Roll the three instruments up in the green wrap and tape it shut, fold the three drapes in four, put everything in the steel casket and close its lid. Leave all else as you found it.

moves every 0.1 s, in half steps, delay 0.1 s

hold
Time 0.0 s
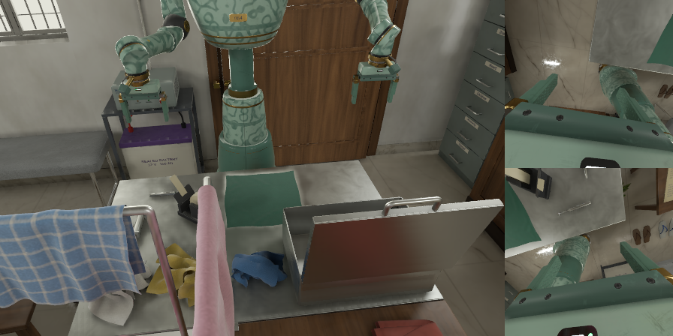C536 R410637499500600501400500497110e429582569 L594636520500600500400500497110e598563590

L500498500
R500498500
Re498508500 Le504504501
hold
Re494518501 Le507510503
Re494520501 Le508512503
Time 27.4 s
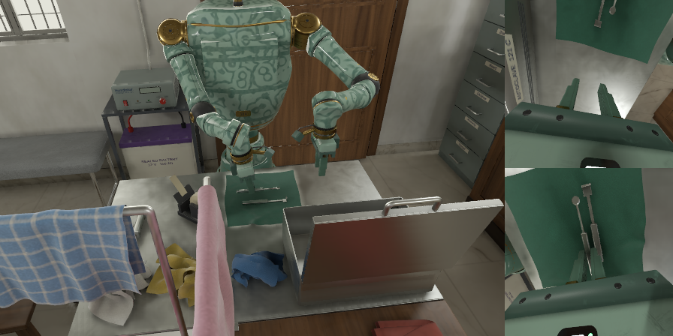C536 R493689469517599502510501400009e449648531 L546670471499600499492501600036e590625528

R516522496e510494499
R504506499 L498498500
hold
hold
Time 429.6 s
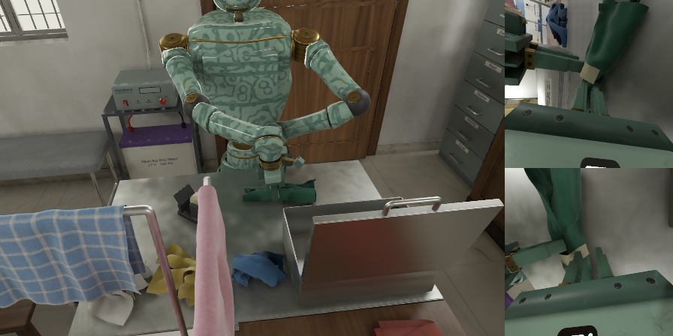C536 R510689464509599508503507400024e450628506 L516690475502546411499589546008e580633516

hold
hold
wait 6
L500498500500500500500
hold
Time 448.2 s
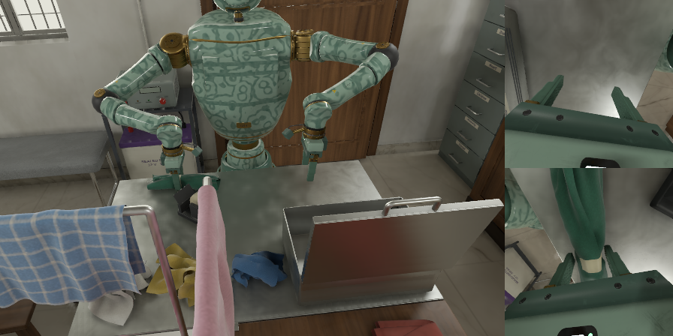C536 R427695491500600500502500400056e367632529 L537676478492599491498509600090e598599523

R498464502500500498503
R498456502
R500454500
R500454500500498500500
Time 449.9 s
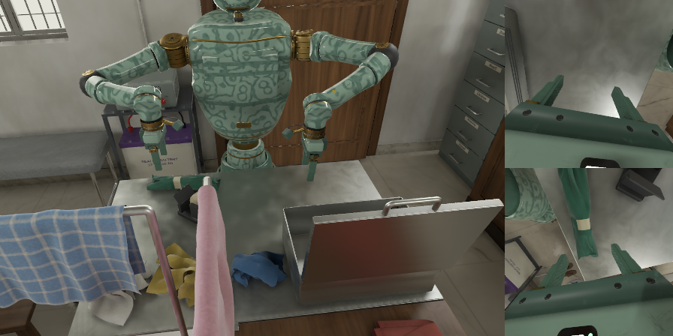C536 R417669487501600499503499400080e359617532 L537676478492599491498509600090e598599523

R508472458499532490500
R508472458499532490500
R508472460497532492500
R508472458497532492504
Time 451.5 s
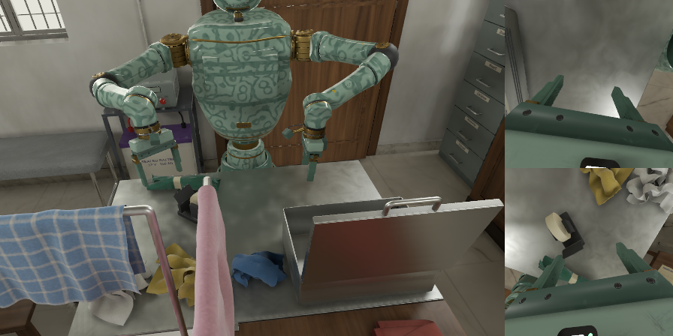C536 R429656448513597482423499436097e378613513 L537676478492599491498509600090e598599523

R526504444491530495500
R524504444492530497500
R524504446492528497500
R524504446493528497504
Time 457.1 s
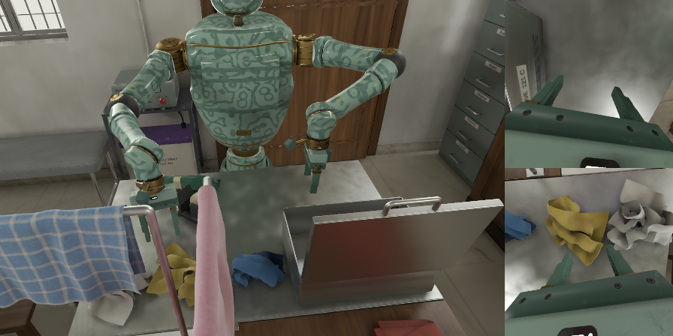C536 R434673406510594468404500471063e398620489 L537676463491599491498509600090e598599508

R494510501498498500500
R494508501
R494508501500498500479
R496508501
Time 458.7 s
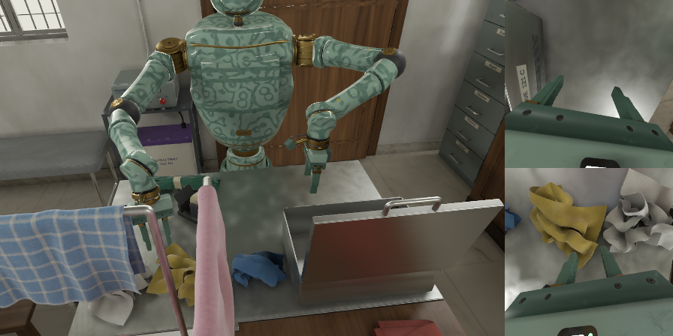C536 R430682406511594468406500465042e396625491 L537676463491599491498508600090e598599508

R494510503500496500500
R496508501
R498508498
R502510498
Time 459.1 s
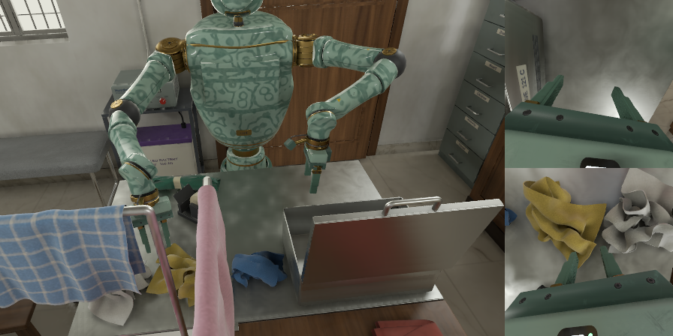C536 R429684407512594468407500463042e396626491 L537676463491599491498508600090e598599508

R502510498
R502508498
R500510498
R500510500
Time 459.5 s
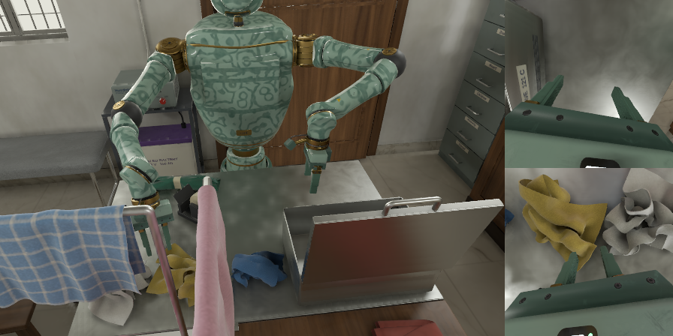C536 R429686406512594468407500463042e398627491 L537676463492599491498508600090e598599508

R502510500
R502508498
R502508498
R502510498
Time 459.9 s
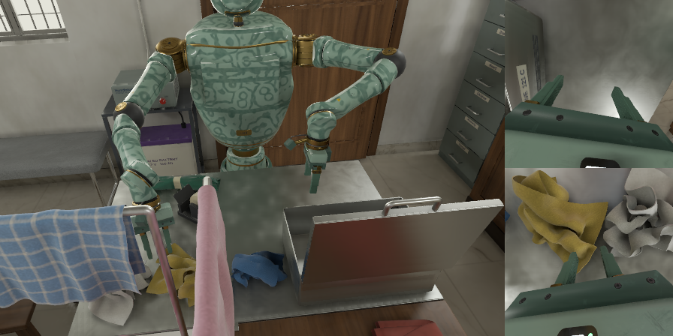C536 R429688406512594468407500463042e399628491 L537676463492599491498509600090e598599508

R500510498
R500508498
R502508498
R502510498
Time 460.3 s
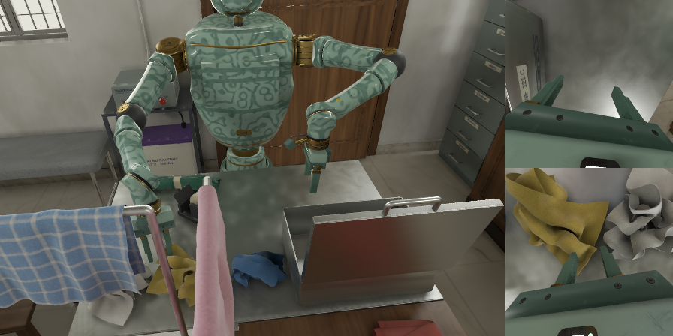C536 R430691405512594468407500463042e401629490 L537676463492599491498508600090e598599508

R502510498
R500510498
R500510498
R502510498
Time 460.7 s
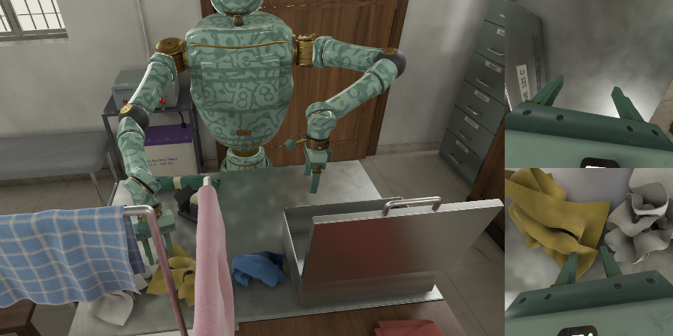C536 R430693404512594468407500463042e403630490 L537676463492599491498509600090e598599508

R502506498
hold
hold
hold
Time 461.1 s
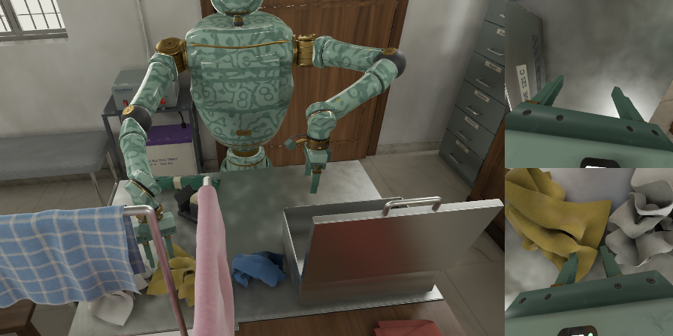C536 R430695404512594468407500463042e405630490 L537676463491599491498508600090e598599508

R500500502500500500485
hold
hold
hold
R498498500500500500490
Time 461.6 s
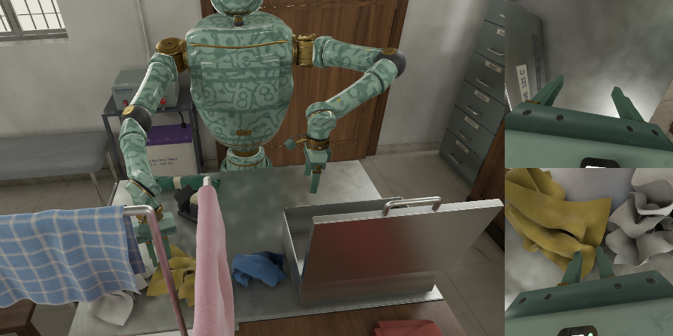C536 R430695404512594468407500463027e405630490 L537676463491599491498508600090e598599508

R498498500500500500490
R500498502500500500495
hold
hold
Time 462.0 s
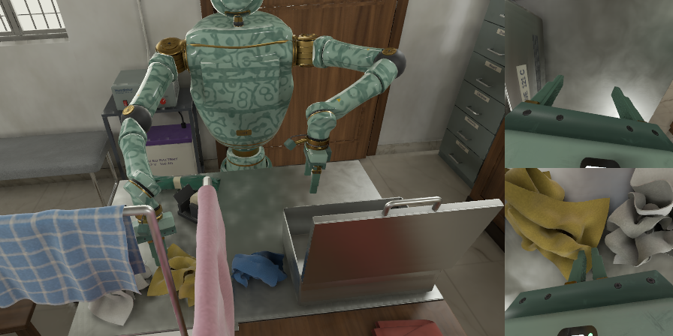C536 R430695404512594468407500463012e404630490 L537676463491599491498508600090e598599508

R500500500
R500500500500500500494
R500498500500500500494
hold
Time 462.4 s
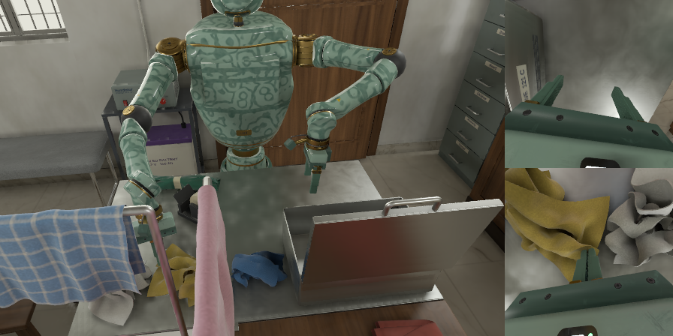C536 R430695404512594468407500463002e405630490 L537676463491599491498508600090e598599508

hold
hold
hold
hold
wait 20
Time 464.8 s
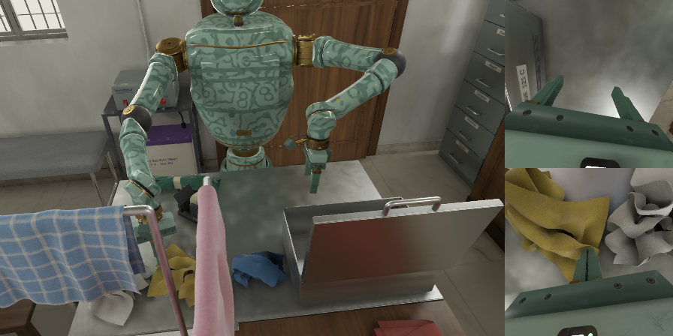C536 R430695404512594468407500463002e405630490 L537676463491599491498508600090e598599508

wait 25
R500480502
R500460502
R498452502500500498500
R500452502500500498495
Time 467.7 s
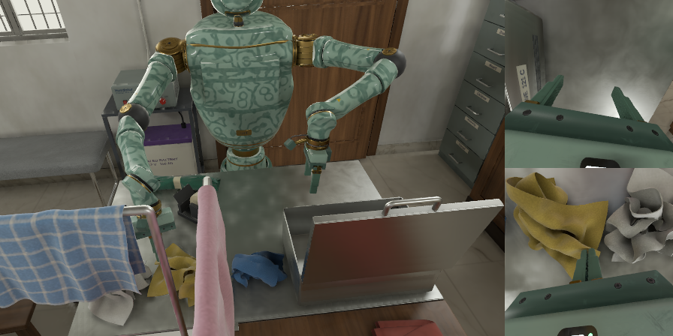C536 R430690404512594468407500463002e403629490 L537676463491599491498508600090e598599508

R500452500
R500456502e489476495
R500472502e492482497
hold
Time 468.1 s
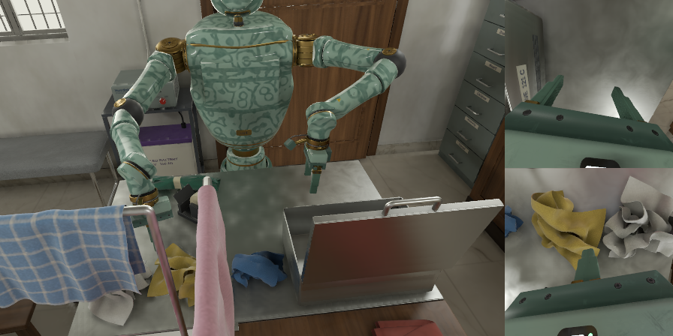C536 R430680404513594468407500464000e399624489 L537676463491599491498508600090e598598508

hold
hold
R500498500500498500510
R500500502499486504506
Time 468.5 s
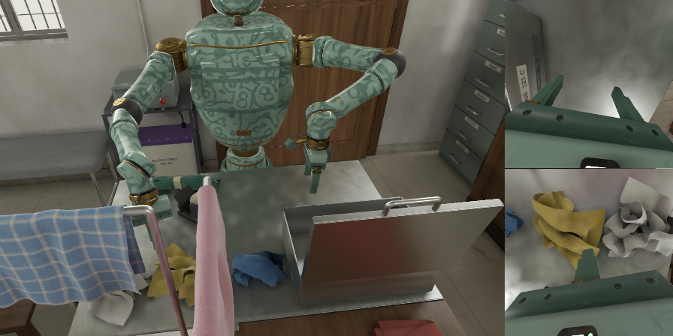C536 R430680404513594468407500463000e399624489 L537676463491599491498508600090e598599508

R500502502499476510506
R498504502500470512500
R498504500497468510503
R498504502497470510500
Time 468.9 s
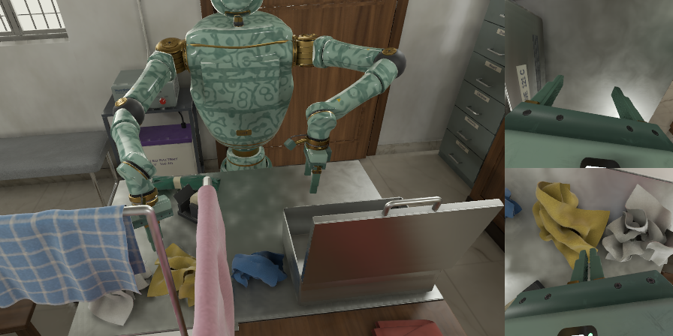C536 R430681404512595470416494447009e400624489 L537676463491599491498508600090e598599508

R498502502498470512503
R500502502500470512500
R500504502500470512503
R498504502497470510500
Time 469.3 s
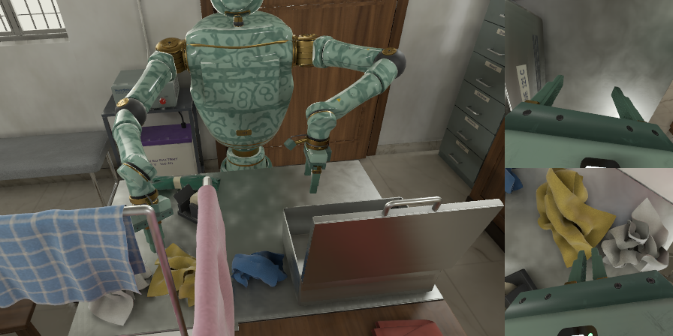C536 R430682404511595472429488431012e402624488 L537676463492599491498509600090e598599508

R496504503497470510503
R498502500500470512500
R498502500500470512503
R500502502498468512500
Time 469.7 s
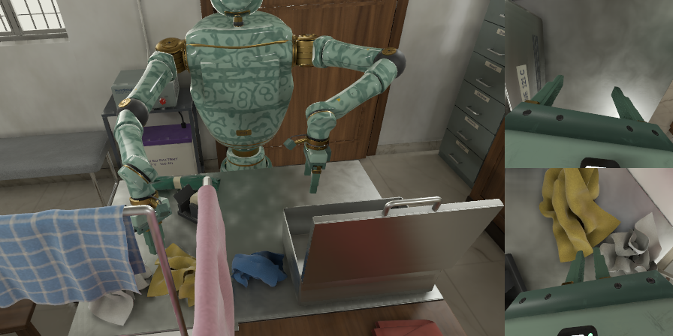C536 R429683404509596474451481415021e404624488 L537676463492599491498509600090e598599508

R498504502497468510503
R498504502497470510500
R498504500500470512500
R498504500500470512500
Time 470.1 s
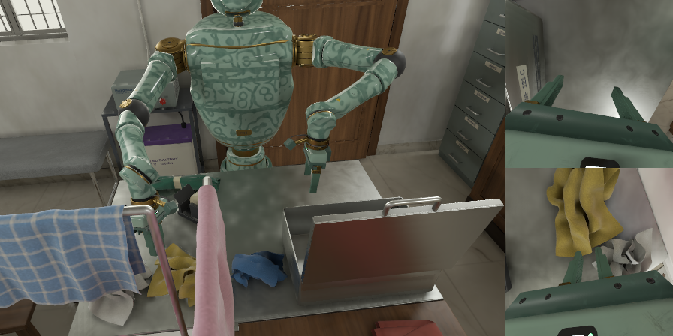C536 R429684404507596474474477406024e405624488 L537676463492599491498509600090e598599508

R498502502497470510506
R498502502497470510500
R498504500498470512500
R498504500500470512500
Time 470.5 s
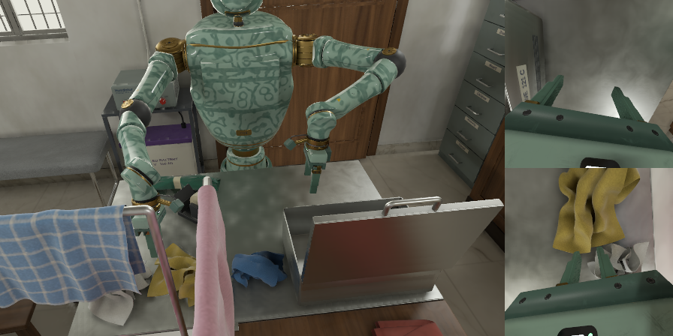C536 R429685404505597475498475403030e406624488 L537676463492599491498509600090e598599508

R498504502500470512505
R498502502497470510500
R498502502497470510503
R498502500498470512500
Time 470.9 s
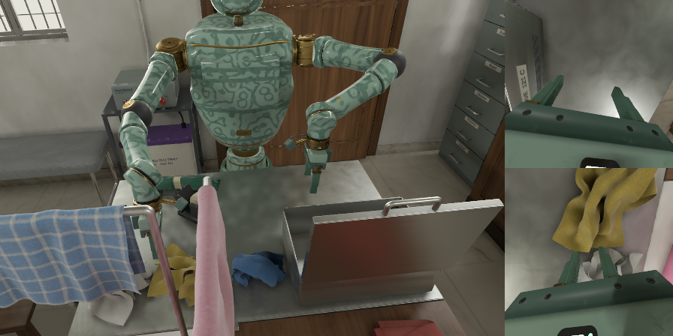C536 R428686405503597474523475406038e407625487 L537676463491599491498508600090e598599508

R498504500499472510500
R498506500499482506500
R500508500
R500510500500500500500
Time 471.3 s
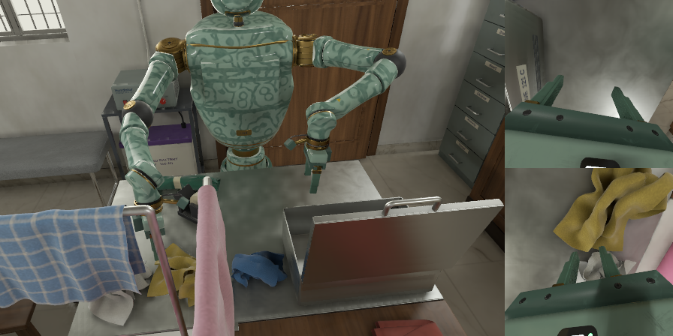C536 R428687404501597474540476412038e407625488 L537676463491599491498508600090e598599508

R502512500
R502510500
R500510500
R498510500
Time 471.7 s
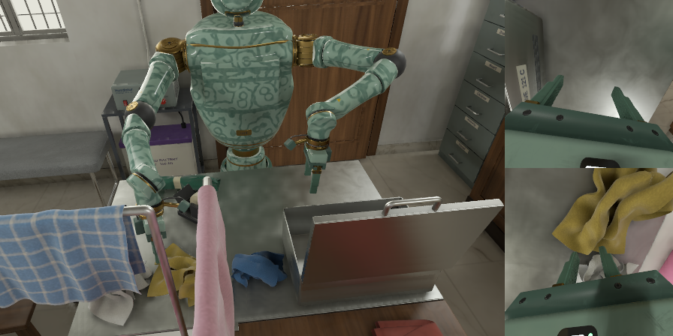C536 R428690404501597474540476412038e409626487 L537676463491599491498508600090e598599508

R500510500
R500510498
R500510500
R500508500
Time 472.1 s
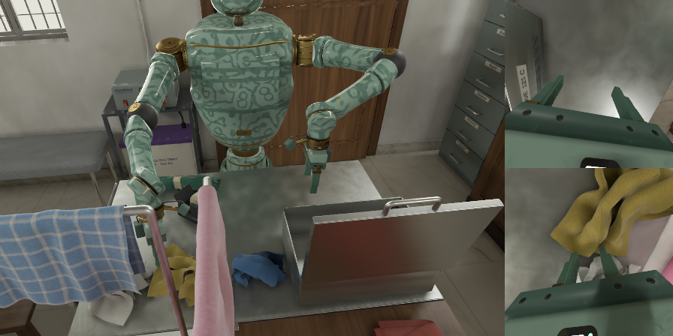C536 R428692404501597474540476411038e411627487 L537676463492599491498509600090e598599508

R500508500
R500510500
R500510500
R500508500
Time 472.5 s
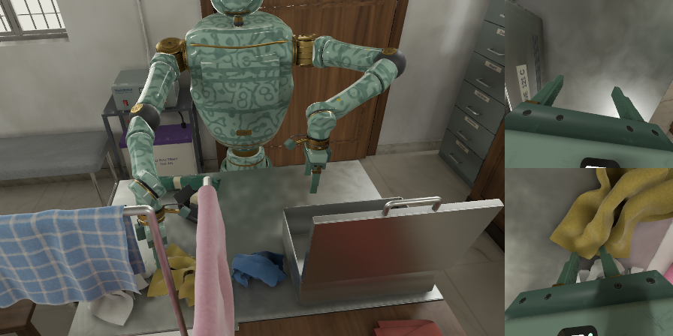C536 R428694404501597474540476411038e412628487 L537676463492599491498509600090e598599508

hold
hold
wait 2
R500500500500500500495
hold
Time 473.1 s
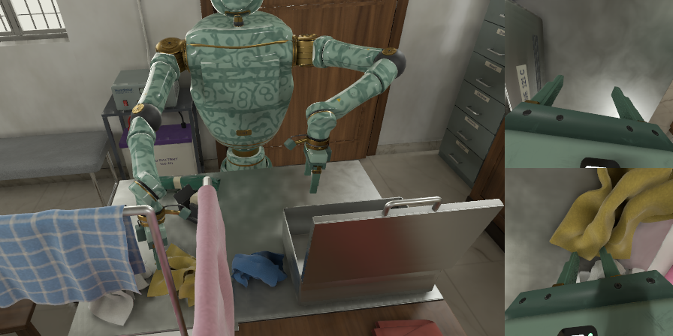C536 R428695404501597474540476411038e413628487 L537676463491599491498509600090e598599508

R500500500500500500497
hold
R500500500500500500497
hold
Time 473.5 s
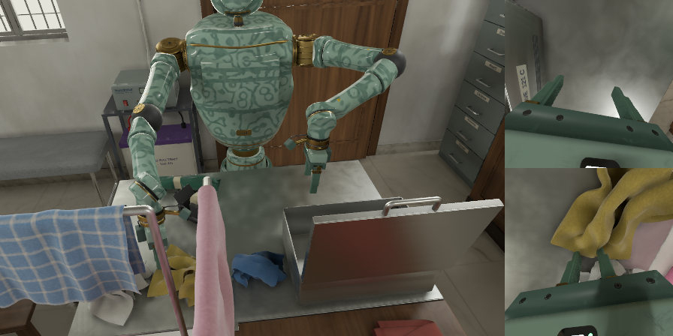C536 R428696404501597475540476411030e414628487 L537676463491599491498508600090e598599508

R500500500498500500497
R500500500498500500494
R498500502500500500500
R498502502500500500497
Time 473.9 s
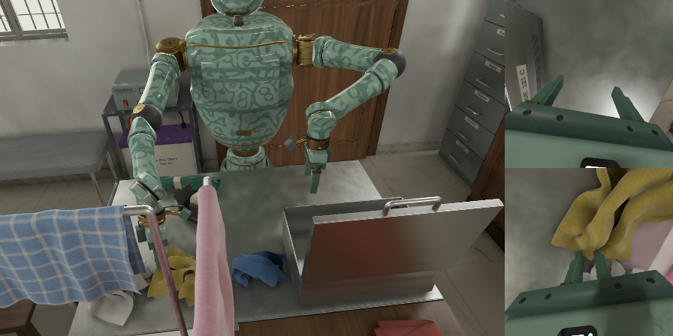C536 R428696403501597474540476412020e414628487 L537676463491599491498508600090e598599508

hold
hold
R500500500500500500497
R500502500
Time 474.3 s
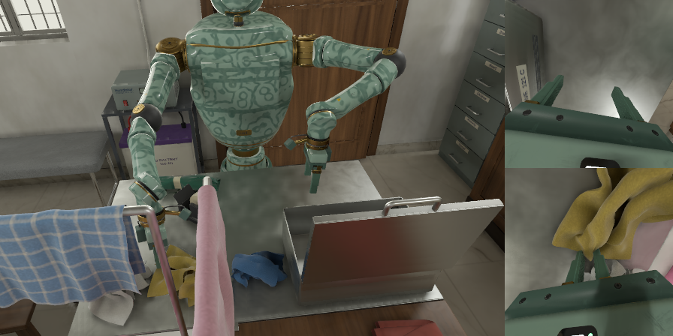C536 R428696404501597474540476412017e414628487 L537676463491599491498509600090e598599508

hold
hold
R500502500500500500495
hold
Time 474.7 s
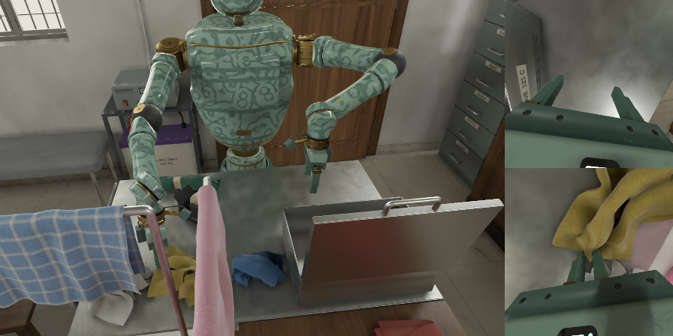C536 R428696403501597474540476412015e414628487 L537676463491599491498509600090e598599508

hold
R500502500500500500495
R500502502500500500495
R500500502
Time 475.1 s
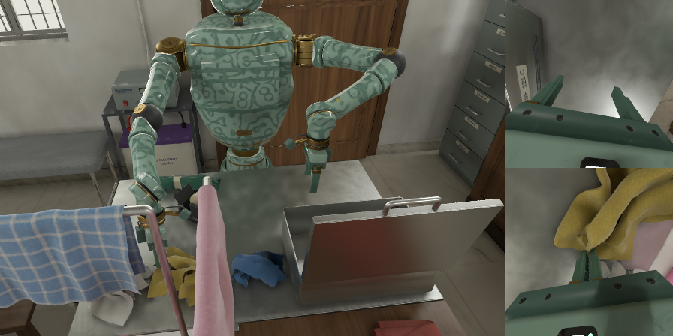C536 R428696403501597474540476411003e415628487 L537676463491599491498509600090e598599508

hold
hold
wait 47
R498486502
R499472504e474486500
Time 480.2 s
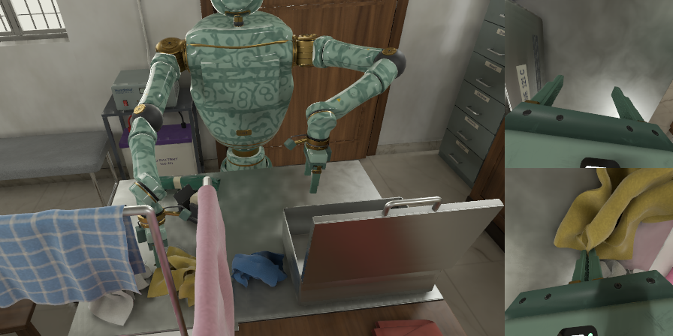C536 R428696403501597474540476411003e414628487 L537676463491599491498509600090e598599508

R499464504
R501464506
R501466506
R499466504
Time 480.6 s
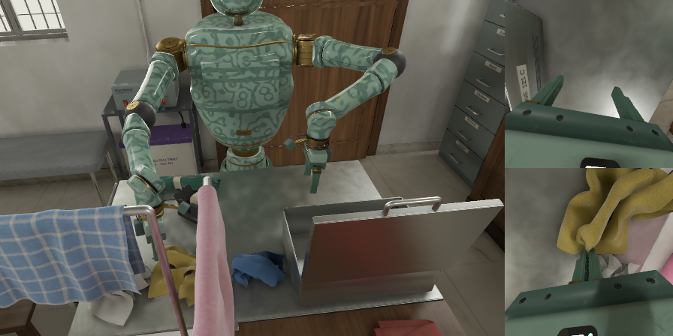C536 R428690404501597474540476412003e408625487 L537676463491599491498509600090e598598508

R500478502
R500492502
hold
hold
